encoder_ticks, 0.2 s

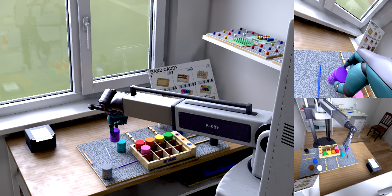R joints -9 83 207 -36 -71 78, 791 24 140, 0 1 -100, 50 -86 -1, 18, tips 15 18 122, 15 71 123, 7 32 75, -8 29 68, -17 30 59. Torso joints 691. Base. Camera -386 1012 1000, 64 -65 -41, -70 -71 3
1943,2987,207,1642,1236,2930,18,15,18,122,15,71,123,7,32,75,-8,29,68,-17,30,59,691,0,0,2048

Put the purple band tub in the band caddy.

1980,2980,158,1645,1259,2901,3,16,35,118,17,56,120,7,31,73,-8,28,65,-17,31,57,691,0,0,2048
